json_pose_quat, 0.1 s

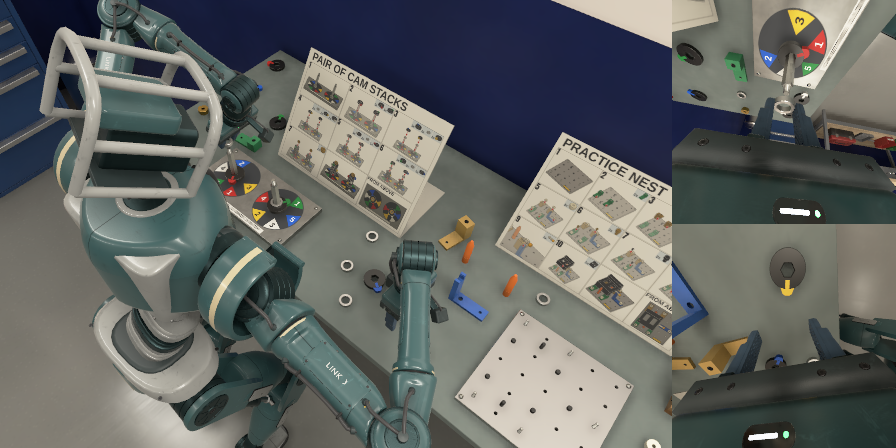R 276 -379 68, 0 1 -100, -100 6 0, 67. L 327 194 156, 1 44 -90, -100 2 -1, 27. Base. Camera -177 -596 1038, 44 39 -81, 66 -75 0
{"right": {"position": [0.276, -0.379, 0.068], "rotation": [0.002, -0.684, 0.730, 0.005], "gripper": 0.067}, "left": {"position": [0.327, 0.194, 0.156], "rotation": [0.164, -0.682, 0.695, 0.157], "gripper": 0.027}, "base": [0.000, 0.000, 0.000]}

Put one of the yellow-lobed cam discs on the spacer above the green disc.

{"right": {"position": [0.260, -0.424, 0.050], "rotation": [-0.004, -0.679, 0.734, 0.003]}, "left": {"position": [0.326, 0.193, 0.155], "rotation": [0.161, -0.682, 0.696, 0.157], "gripper": 0.018}}
